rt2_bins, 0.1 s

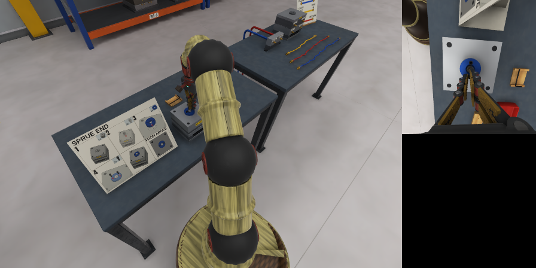R 573 -420 169, 0 -1 -100, 100 1 0, 5. Camera 27 129 909, 41 -46 -79, -75 -66 0

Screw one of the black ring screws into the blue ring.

0 128 128 128 128 127 86 255
